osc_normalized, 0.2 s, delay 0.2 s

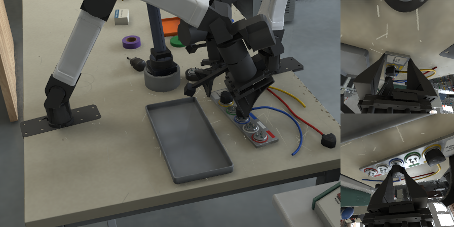R 260 112 40, 7 41 -91, -99 16 0, 29. L 123 113 17, 38 2 -93, -5 100 0, 59. Camera 1151 -387 747, -77 27 -58, 36 93 -4

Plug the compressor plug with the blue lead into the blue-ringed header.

[0.000, 0.000, -0.003, 0.000, 0.000, 0.000, 0.48, 0.000, 0.000, 0.000, 0.000, 0.000, 0.000, -0.32]
